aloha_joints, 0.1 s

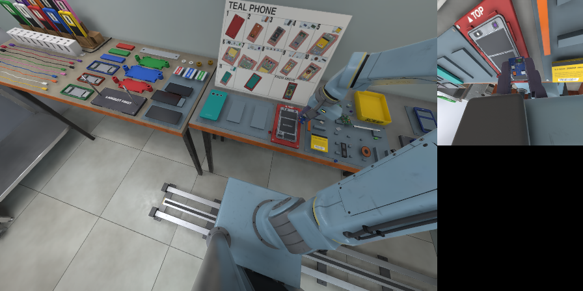R joints 42 12 42 121 -7 58 -9, 435 15 878, 1 25 -97, -21 -95 -25, 23. Torso joints 341. Base. Camera 1 204 1309, 44 14 -89, 31 -95 0
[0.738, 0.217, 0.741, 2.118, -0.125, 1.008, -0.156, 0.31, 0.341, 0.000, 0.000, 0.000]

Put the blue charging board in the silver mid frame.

[0.654, 0.152, 0.663, 2.168, -0.134, 0.995, 0.208, 0.00, 0.341, 0.000, 0.000, 0.000]
